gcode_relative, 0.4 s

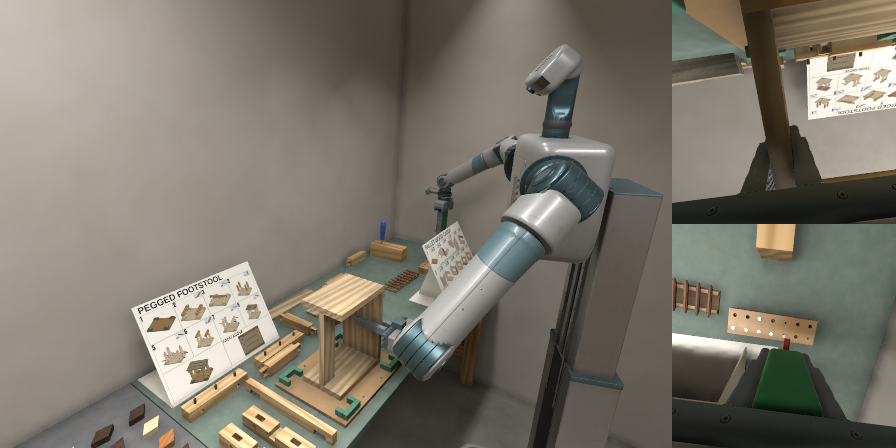R 310 -831 195, 1 0 -100, -34 -94 0, 42. L 534 26 150, 94 -35 1, 35 94 0, 18. Base. Camera 305 1106 823, 27 -91 -31, -96 -28 1

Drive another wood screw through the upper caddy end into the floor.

T1 G91 G1 X0.2 Y0.0 Z2.3 A0.0 B0.0 C0.0 S31.5
T2 G91 G1 X0.0 Y0.0 Z0.0 A0.0 B0.0 C0.0 S0.0
